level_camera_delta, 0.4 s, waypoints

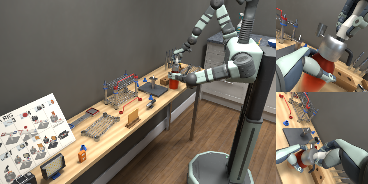R 306 686 1723, 0 100 1, -95 0 30, 20, tips 12 22 104, 18 54 105, 4 55 105, -10 50 102. L 297 794 1731, 4 27 96, 100 1 -4, 73, tips 13 5 105, 18 -84 106, 4 -77 106, -10 -80 103. Base. Camera 914, 0 49 87, 100 -1 0

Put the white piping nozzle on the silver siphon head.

R498501499500588501485t503518495i500489496m499493497r500500500 L500501499500500500485t499460499i498520502m500511498r501509501 B500500500
